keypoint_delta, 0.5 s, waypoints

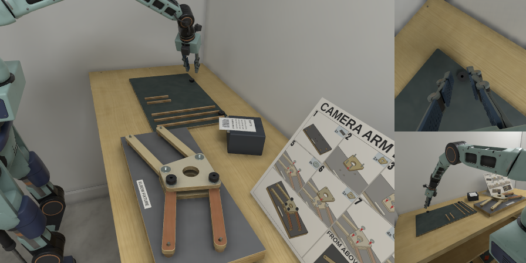R -1 457 1275, 13 87 47, 96 1 -28, 32. Base. Camera 541, 3 53 85, 100 -5 0

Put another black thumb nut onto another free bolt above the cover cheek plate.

R498549499501500502501499502 B500500500
